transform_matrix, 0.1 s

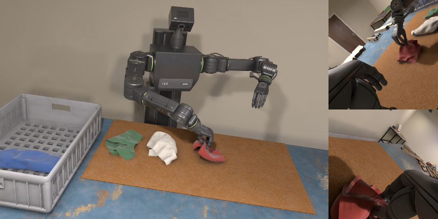R 604 25 61, 1 17 -99, 10 98 17, 0, tips 12 29 105, 18 41 105, 2 41 105, -11 39 102, -23 39 92. L 448 323 187, 13 -11 -99, -78 61 -17, 40, tips 13 -13 104, 18 -66 105, 3 -65 105, -11 -66 102, -23 -68 92. Base. Camera 1806 -530 807, -87 25 -41, 23 97 10
right matrix: -0.995 0.103 0.014 0.604 0.103 0.980 0.171 0.025 0.004 0.172 -0.985 0.061; gripper: 0.000; thumb: 0.012 0.029 0.105; index: 0.018 0.041 0.105; middle: 0.002 0.041 0.105; ring: -0.011 0.039 0.102; little: -0.023 0.039 0.092
left matrix: -0.615 -0.777 0.133 0.448 -0.789 0.605 -0.108 0.323 0.003 -0.171 -0.985 0.187; gripper: 0.040; thumb: 0.013 -0.013 0.104; index: 0.018 -0.066 0.105; middle: 0.003 -0.065 0.105; ring: -0.011 -0.066 0.102; little: -0.023 -0.068 0.092
base: 0.000 0.000 0.000

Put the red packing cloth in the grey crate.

right matrix: -0.995 0.103 0.013 0.604 0.104 0.979 0.173 0.033 0.005 0.173 -0.985 0.077; gripper: 0.001; thumb: 0.015 0.054 0.095; index: 0.016 0.027 0.098; middle: 0.004 0.035 0.102; little: -0.023 0.040 0.092
left matrix: -0.615 -0.777 0.133 0.448 -0.789 0.605 -0.107 0.323 0.003 -0.171 -0.985 0.187; index: 0.018 -0.065 0.106; middle: 0.003 -0.066 0.105; ring: -0.010 -0.067 0.102
